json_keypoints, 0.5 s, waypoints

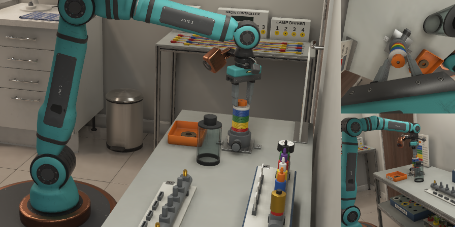R 687 202 164, 0 0 -100, -60 -80 0, 46. Camera 1161 -1556 767, -36 87 -34, 92 39 2
{"arm": {"points": [687.5, 201.5, 284.4, 706.9, 228.3, 164.4, 667.4, 175.0, 164.4]}}

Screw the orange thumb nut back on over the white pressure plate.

{"arm": {"points": [687.1, 201.0, 285.1, 694.2, 209.3, 165.2, 680.4, 194.3, 165.1]}}
